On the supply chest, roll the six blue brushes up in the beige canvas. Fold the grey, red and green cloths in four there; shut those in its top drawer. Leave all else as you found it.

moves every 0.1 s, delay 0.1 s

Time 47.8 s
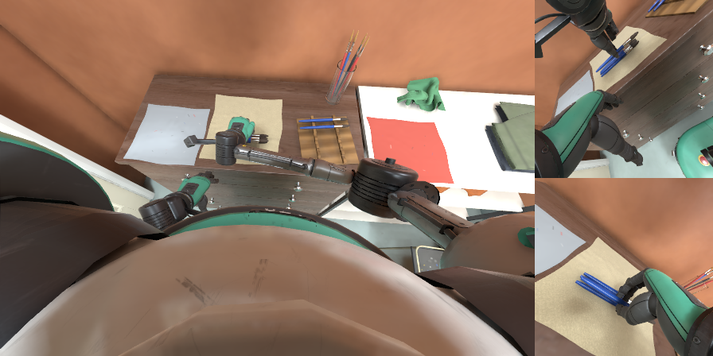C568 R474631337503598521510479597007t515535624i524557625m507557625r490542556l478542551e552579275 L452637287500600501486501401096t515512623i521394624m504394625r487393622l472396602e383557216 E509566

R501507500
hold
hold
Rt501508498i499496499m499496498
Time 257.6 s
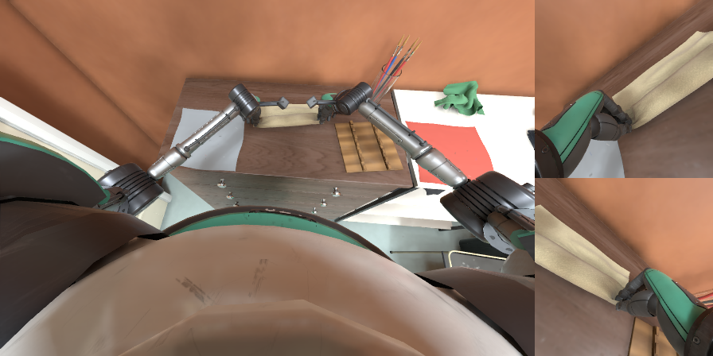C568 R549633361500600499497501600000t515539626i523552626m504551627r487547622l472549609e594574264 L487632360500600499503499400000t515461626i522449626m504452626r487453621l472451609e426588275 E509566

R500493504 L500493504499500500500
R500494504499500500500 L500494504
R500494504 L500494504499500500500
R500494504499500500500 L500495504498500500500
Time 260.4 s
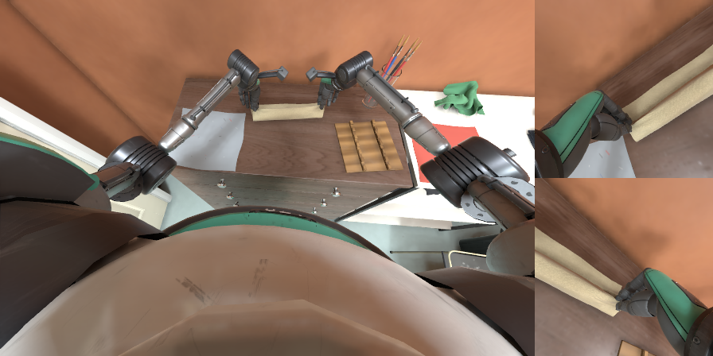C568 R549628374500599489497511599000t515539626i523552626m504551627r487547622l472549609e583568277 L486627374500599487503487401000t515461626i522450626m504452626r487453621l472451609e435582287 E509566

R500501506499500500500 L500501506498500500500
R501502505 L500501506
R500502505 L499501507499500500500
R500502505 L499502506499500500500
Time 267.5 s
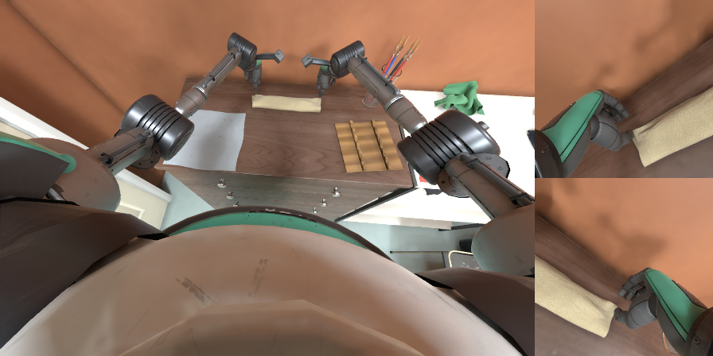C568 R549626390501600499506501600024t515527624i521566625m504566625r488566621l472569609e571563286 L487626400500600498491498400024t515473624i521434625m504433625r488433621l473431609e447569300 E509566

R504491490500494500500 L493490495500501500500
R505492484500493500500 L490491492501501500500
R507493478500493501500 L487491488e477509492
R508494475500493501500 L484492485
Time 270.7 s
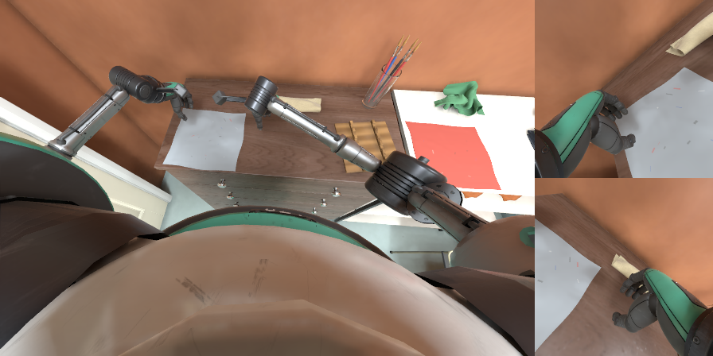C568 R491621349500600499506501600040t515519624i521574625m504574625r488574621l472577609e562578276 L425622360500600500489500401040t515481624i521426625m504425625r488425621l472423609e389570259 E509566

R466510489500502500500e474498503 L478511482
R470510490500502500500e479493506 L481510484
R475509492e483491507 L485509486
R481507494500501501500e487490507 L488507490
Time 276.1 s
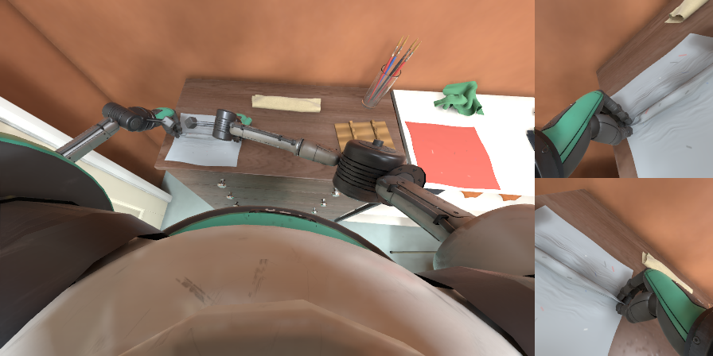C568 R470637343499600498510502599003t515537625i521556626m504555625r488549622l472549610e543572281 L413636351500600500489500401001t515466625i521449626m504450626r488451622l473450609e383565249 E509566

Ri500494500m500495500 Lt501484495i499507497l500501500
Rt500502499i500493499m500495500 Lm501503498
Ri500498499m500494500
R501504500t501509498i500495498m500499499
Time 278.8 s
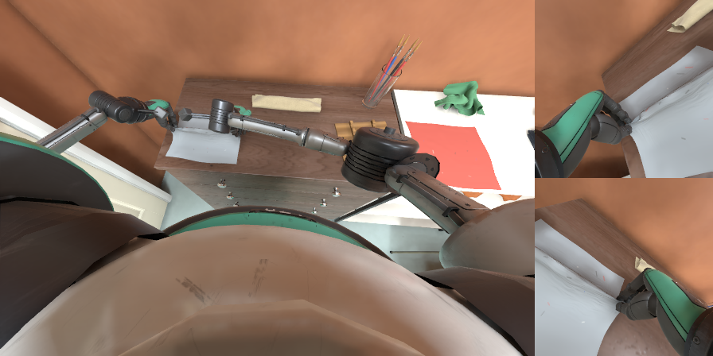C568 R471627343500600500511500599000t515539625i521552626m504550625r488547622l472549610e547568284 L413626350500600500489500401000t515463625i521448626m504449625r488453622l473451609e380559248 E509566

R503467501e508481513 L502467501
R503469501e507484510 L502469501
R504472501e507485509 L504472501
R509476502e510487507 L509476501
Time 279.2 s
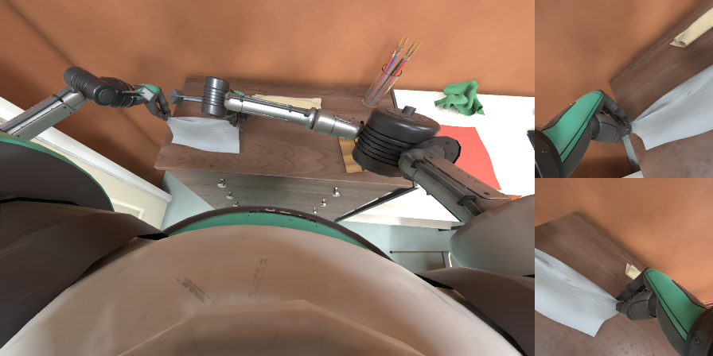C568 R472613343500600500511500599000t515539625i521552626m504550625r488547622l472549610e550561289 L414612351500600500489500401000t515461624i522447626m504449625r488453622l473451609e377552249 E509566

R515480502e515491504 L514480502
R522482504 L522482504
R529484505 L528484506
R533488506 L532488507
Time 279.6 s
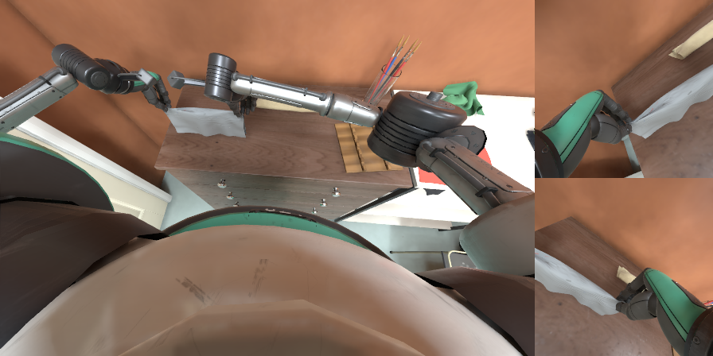C568 R478604344500600500511500599000t515539625i521552626m504550625r488547622l472549610e557557291 L420603352500600500489500401000t515461624i522447626m504449625r488453622l473451609e377550252 E509566

R533492507 L533492507
R531496507 L531495507
R530499506 L530498506
R529500506e524496496 L529500506
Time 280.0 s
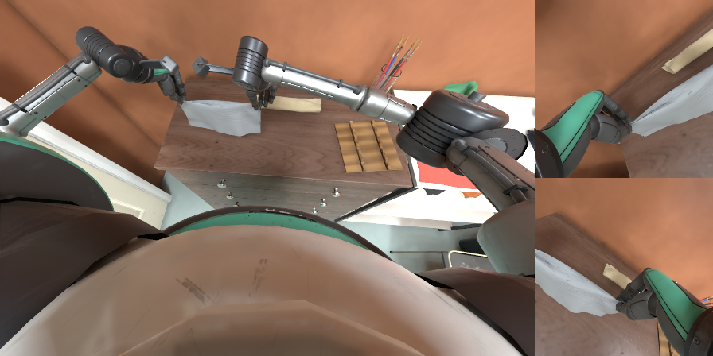C568 R492600347500600500511500599000t515539625i521552626m504550625r488547622l472549610e569556290 L433600355500600500489500401000t515461624i522447626m504449625r488453622l473451609e382557260 E509566

R529500507 L529500507
R529499507 L528500507
R527499507 L526499507
R524500506 L523500506
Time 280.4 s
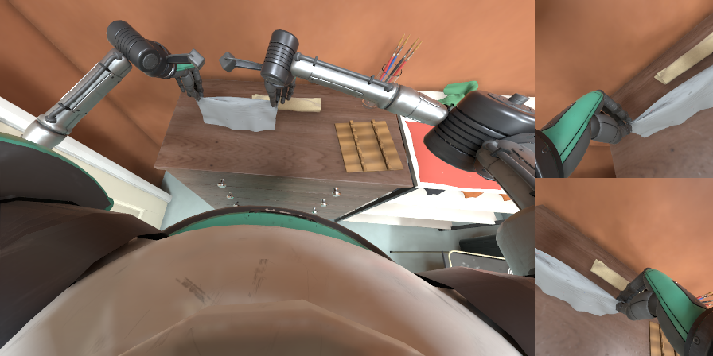C568 R504600350500600500511500599000t515539625i521552626m504550625r488547622l472549610e579555287 L446599358500600500489500401000t515461624i522447626m504449625r488453622l473451609e390566268 E509566

R521500505 L520500505
R516500504 L516499504
R512500503 L512499504
R507500502 L506500502
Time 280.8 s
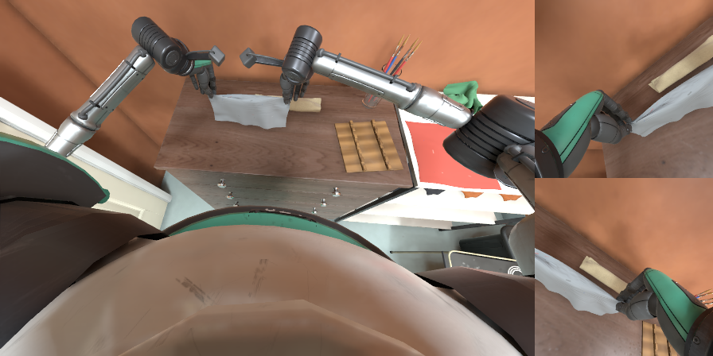C568 R513600353500600500511500599000t515539625i521552626m504550625r488547622l472549610e585554285 L455599360500600500489500401000t515461624i522447626m504449625r488453622l473451609e396570274 E509566

L502500500
hold
hold
hold
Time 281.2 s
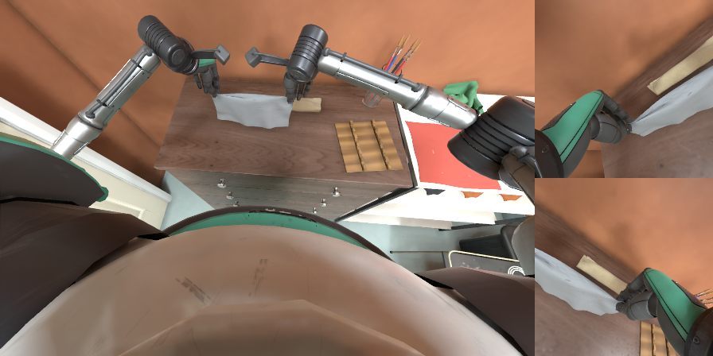C568 R515600353500600500511500599000t515539625i521552626m504550625r488547622l472549610e587554284 L457599361500600500489500401000t515461624i522447626m504449625r488453622l473451609e398571275 E509566

hold
hold
hold
hold
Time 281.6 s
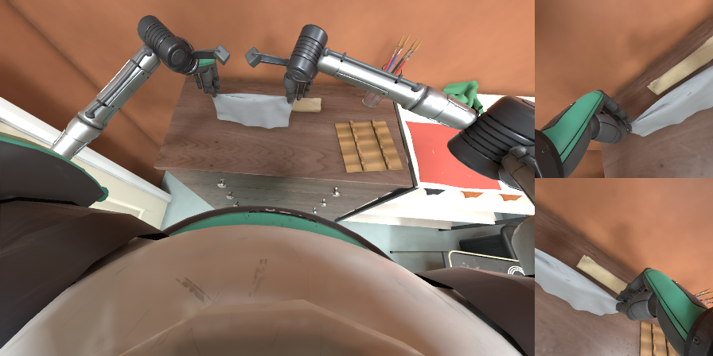C568 R515600353500600500511500599000t515539625i521552626m504550625r488547622l472549610e586554284 L457599361500600500489500401000t515461624i522447626m504449625r488453622l473451609e398571275 E509566

hold
hold
hold
hold
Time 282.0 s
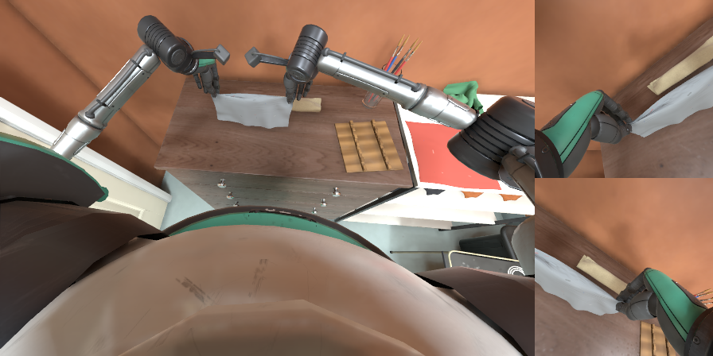C568 R515600353500600500511500599000t515539625i521552626m504550625r488547622l472549610e587554284 L457599361500600500489500401000t515461624i522447626m504449625r488453622l473451609e398571275 E509566

hold
R501502499 L500503500
R501506499 L500507500
R501509499 L501509499
R501509499 L501509499
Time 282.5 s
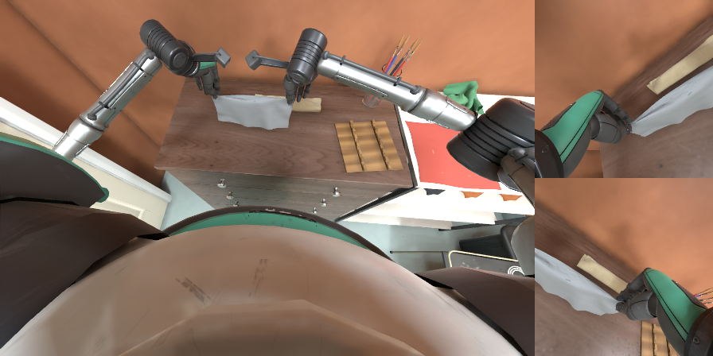C568 R515602353500600500511500599000t515539625i521552626m504550625r488547622l472549610e587555284 L457601361500600500489500401000t515461624i522447626m504449625r488453622l473451609e398571274 E509566

R502510498 L501510498
R502511497e502501498 L501511497
R501511495501499500500 L501511495501499500500
R500510492 L500511492502499500500
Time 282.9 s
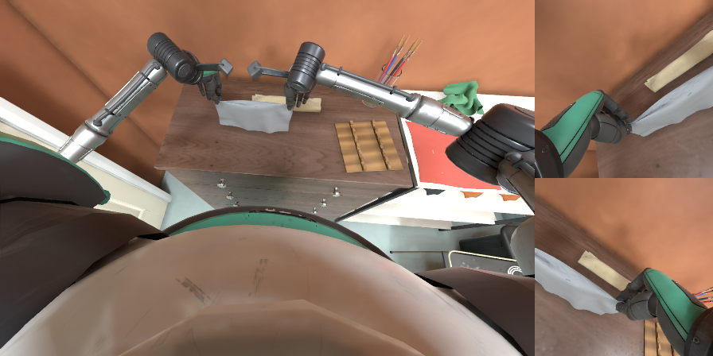C568 R516606352500600500511500599000t515539625i521552626m504550625r488547622l472549610e587556283 L458606360500600500489500401000t515461624i522447626m504449625r488453622l473451609e398572273 E509566

R500511489502500500500 L500510489503500500500
R499509487503500499500 L499509487
R499508487503500499500 L498508487502500500500
R499509487502500500500 L498508487503500500500
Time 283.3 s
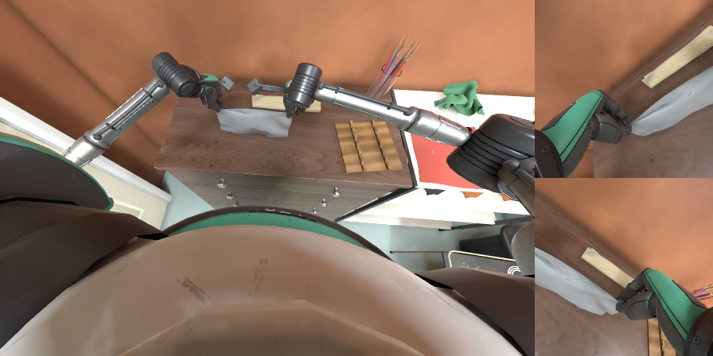C568 R515611347501600504510496599000t515539625i521552626m504550625r488547622l472549610e589558281 L457610355500600503490503401000t515461624i522447626m504449625r488453622l473451609e396573268 E509566

R499509487502500500500 L499508487503500499500
R499508487503500499500 L499508487503500499500
R499507487503500499500 L498508487503500500500
R498508487503500500500 L498508487503500500500
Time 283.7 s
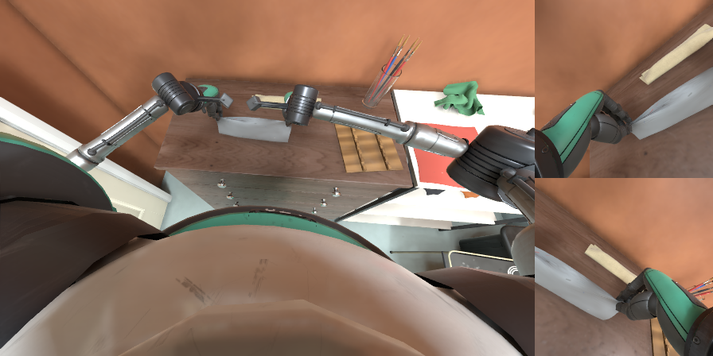C568 R515614342501600508510492599000t515539625i521552626m504550625r488547622l472549610e590561278 L457614350501600508490508401000t515461624i522447626m504449625r488453622l473451609e393573262 E509566

R498509487503500500500 L499508488
R499509488e502503496 L498509488502500500500
R499510488502500500500e502502497 L498509488503500500500
R499509489503500500500 L499509489503500499500
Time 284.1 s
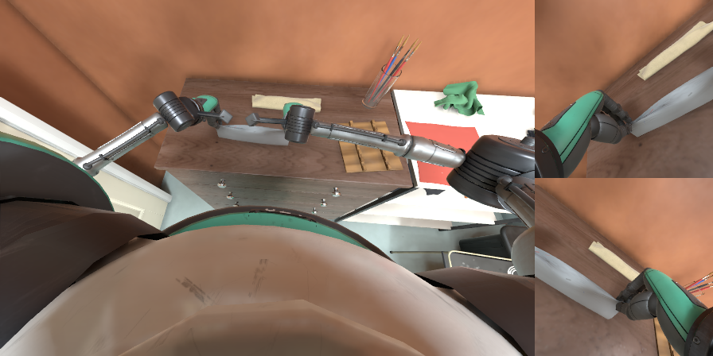C568 R514618337501599512511488599000t515539625i521552626m504550625r488547622l472549610e591564276 L456618344501599512489512401000t515461624i522447626m504449625r488453622l473451609e390572257 E509566

R499510488503500499500 L499510489503500499500
R499510489 L499509488503500500500
R499510488502500500500 L498510488502500500500
R499510488503500500500 L498510489502500500500
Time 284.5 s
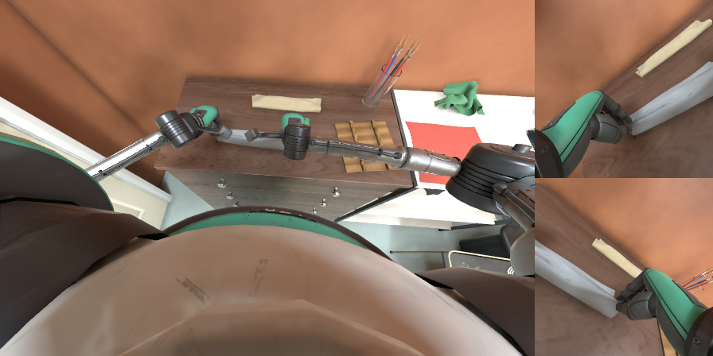C568 R514623332502599516510484598000t515539625i521552626m504550625r488547622l472549610e592566274 L456622340502599516489517402000t515461624i522447626m504449625r488453622l473451609e388571251 E509566

R499510489503500500500 L499510489503500500500
R499510489503500500500 L499509489503500500500
R499509489503500499500 L499509488503500499500
R499510488503500499500 L498510488504500499500e498498488
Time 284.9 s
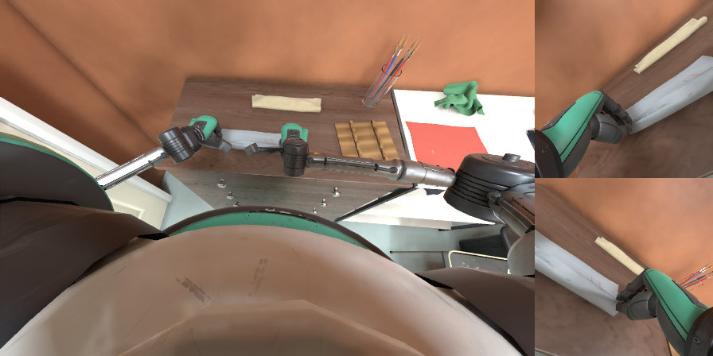C568 R513627327502598520511479597000t515539625i521552626m504550625r488547622l472549610e592569271 L455626335502598520489521403000t515461624i522447626m504449625r488453622l473451609e387571246 E509566

R499510488504500500500 L498510489504500500500e499499488
R499510488504500500500 L498510489504500500500e500501487
R499510489504500499500 L498509489504499500500e501501486
R499509490504500499500 L498508490503499500500
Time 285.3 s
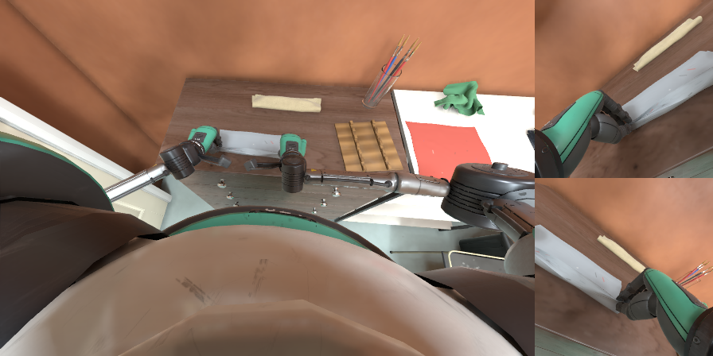C568 R513632322503596527510473596000t515539625i521552626m504550625r488547622l472549610e591572268 L455631329503596527490527404000t515461624i522447626m504449625r488453622l473451609e387571239 E509566

R499506490503500500500 L499507491503500499500
R499506490502500500500 L499506491
R500505492502500500500 L499505492502500500500
R500504493 L500504493502500500500
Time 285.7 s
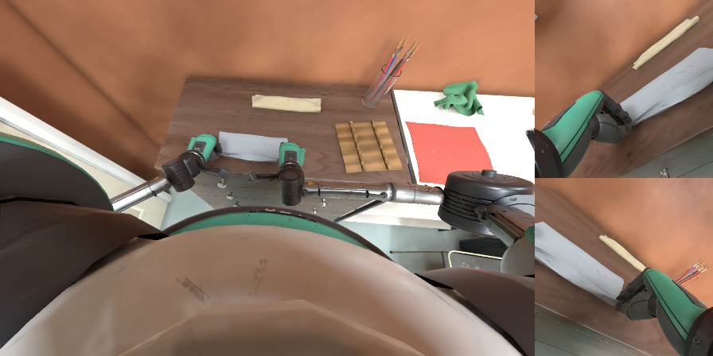C568 R512634318503595530510470595000t515539625i521552626m504550625r488547622l472549610e591574266 L454634326503595530490530405000t515461624i522447626m504449625r488453622l473451609e387571236 E509566

R500503494501500499500e500500501 L500503494502500500500
R500502495 L499502495
R500501498501500500500
hold
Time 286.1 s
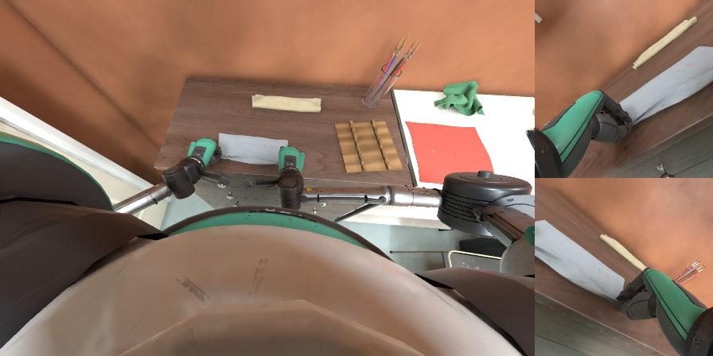C568 R512635316504595532510468594000t515539625i521552626m504550625r488547622l472549610e590575266 L454635324504595532490532406000t515461624i522447626m504449625r488453622l473451609e388571232 E509566

L500500500
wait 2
R500499499t501509497i500498498m500502499r499505500l499504500 L500499498t500494498i499504498m500498499r499495500l499496500
R500499497t500498499i501509501m500509500r499515502l499511500 L500499496t500503499i499493500m500491500r499487501l499488501
R499499495t500491499i500512500m500513500r500516500l500515500 L499499495t500510500i499487500m500487500r500484500l499485501
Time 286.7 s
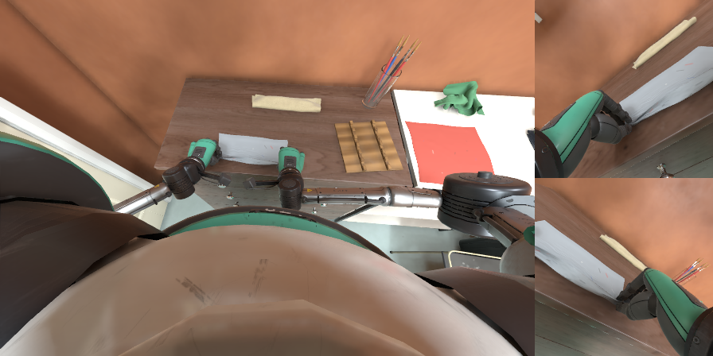C568 R512635316504595532510468594000t515539625i521552626m504551625r488548622l472550609e590575266 L454635324503595532490532406000t515461624i522447626m504449625r487452622l472450609e388571232 E509566

R499499495t500489499i500515500m500512500r501510499l500512500 L499498496t500512500i499488499m500489500r501490500l500486500
R499499495499500500500t500491500i500511499m500507500r500507499l500507500 L499498495499500500500i500493499r501492499l501493499
R499499495498500500500t500496500i500504499r500504500l501505500 L499499495498500500500t500503500r500496500l501496499
R499498496498500500500 L500499496
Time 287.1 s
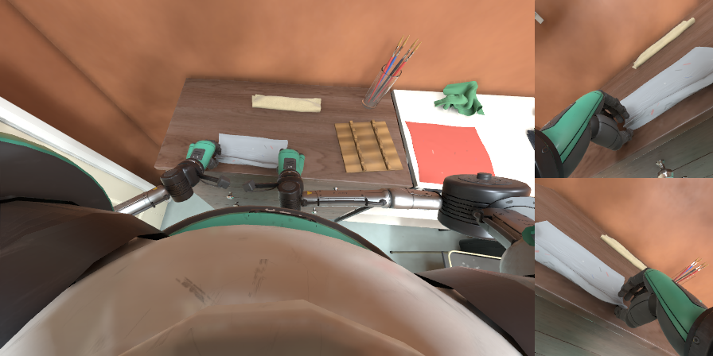C568 R512635314504595531510468594021t515529624i521565626m504564625r488563621l471565610e591575265 L454635322503595531490532406021t515471624i521435625m504436625r488437622l472434610e387570231 E509566

R500499497 L500498497499500500500
R500499498499500501500 L500499498
hold
hold
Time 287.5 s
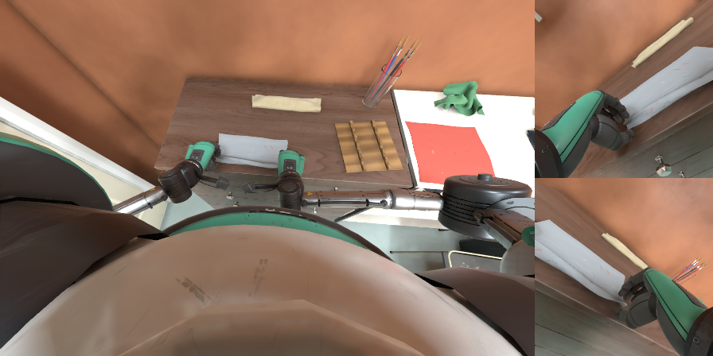C568 R512635312503596529510470595022t515528624i521565626m504565625r488566622l472568610e591575265 L454634320503595530490530405022t515472624i521434625m504435625r487434622l472432609e386569231 E509566

hold
R500496501498500500500 L499496500498500501500
R500493501496500500500 L499493501496500501500
R501491502495500500500 L499490502494500501500
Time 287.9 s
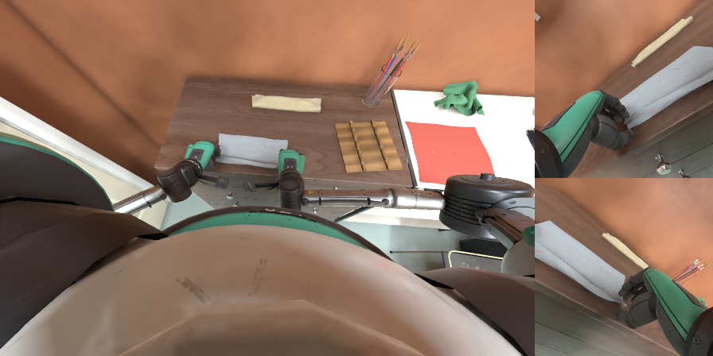C568 R512634312503596527510473596022t515528624i521565626m504565625r488566622l472568610e591575265 L454633320503596528490528405022t515472624i521434625m504435625r487434622l472432609e386568231 E509566

R501490502495500500500 L498490502494500500500
R501489502495500501500 L498490502494500500500
R501490501495500501500 L498489502494500501500
R501491501495500501500 L498491501495500501500
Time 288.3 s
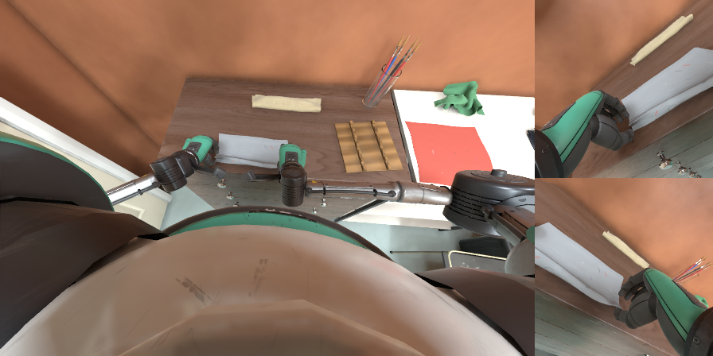C568 R512630313502598520510480597022t515528624i521565626m504565625r488566622l472568610e593573266 L453629321502598519490519402022t515472624i521434625m504435625r487434622l472432609e383565237 E509566

R501493501496500500500 L499493501496501501500
L500496500
R500498500 L500498500499500500500
hold
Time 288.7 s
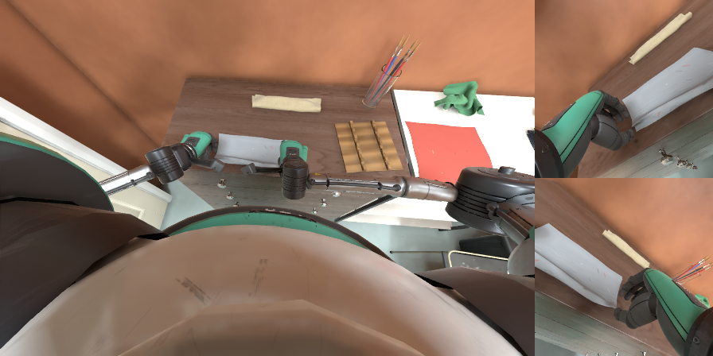C568 R512627313502599515510485598022t515528624i521565626m504565625r488566622l472568610e593572267 L452627321501599515489515402022t515472624i521434625m504435625r487434622l472432609e381562240 E509566

hold
R500499500499498500500t500498500i500503500m500503500r500503500l500503500 L500499501500502500500t500504500i500497500m500496500r500496500l500496500
R500499500499495500500t500492500i500509500m500509500r500509500l500508500e505493503 L500499503499505500500t500509500i500491500m500491500r500491500l500491500
R500498500499493500500t500492500l500508500 L500499504499507501500
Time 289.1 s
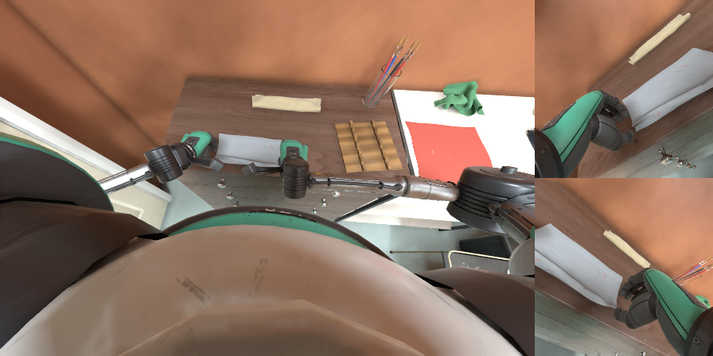C568 R512627313502599515508485599025t515527624i521567626m504567625r488568622l472570610e594572267 L452626321502599514487514402026t515474624i521433625m504433625r487432622l472430609e381562241 E509566

R500498500498491499500 L501498504499509501500i500495500
R500498500498490499500 L501498505498510501500
R500497500498489500500 L501498506498511501500
R499497501497487500500 L502498506498512501500
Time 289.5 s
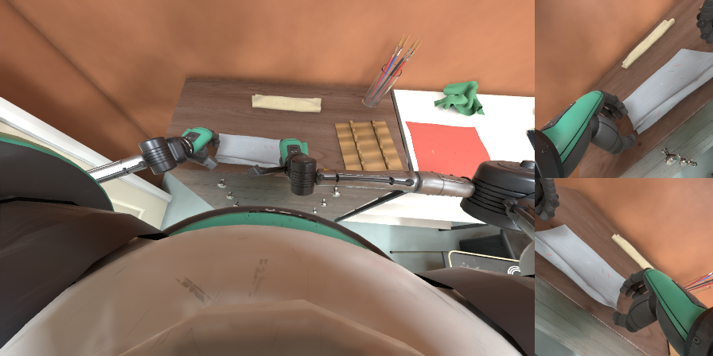C568 R512626313501599513494488599039t515520624i521574626m504574625r487575622l472577610e597568268 L453626323502599511473511404040t515480624i521426625m504426625r487425622l472423609e379557245 E509566

R499497501497487499500 L502498507498513501500
R499497501498487499500 L502498507498513501500
R498498500497486500500 L502497507498513501500
R498498501497486500500 L503498507497513500500
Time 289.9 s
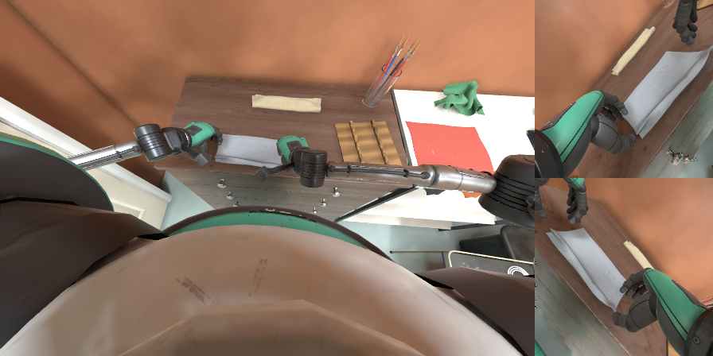C568 R512625313500600509474492596040t515520624i521574626m504574625r488575622l472577610e601563268 L453625326501600508455508411040t515481624i521426625m504426625r487425622l472423609e377552251 E509566

R498498501497487499500e506486505 L503498507497513501500
R498498501498487499500 L503498507498513501500
R498498501498487500500 L502499508498513501500
R498498501497487500500 L503499507498513501500
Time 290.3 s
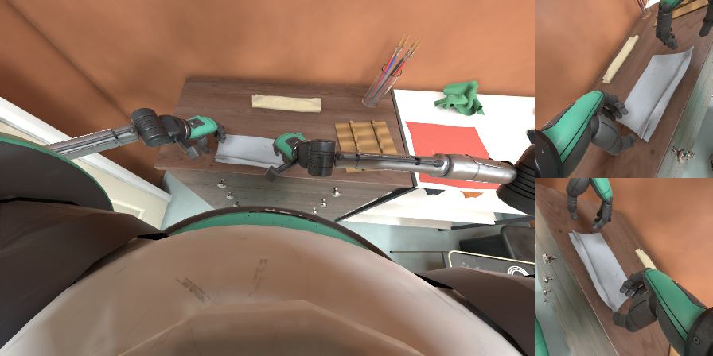C568 R511624313500600505455496589040t515520624i521574626m504574625r488575622l472577610e603558269 L455624329501600504438504421040t515481624i521426625m504426625r487425622l472423609e377550255 E509566

R497498501497487499500 L504499507498513501500
R497499501498486500500 L503499507498513501500
R497499501498486500500 L503499508498513500500
R497499501498487500500 L504500508499513500500
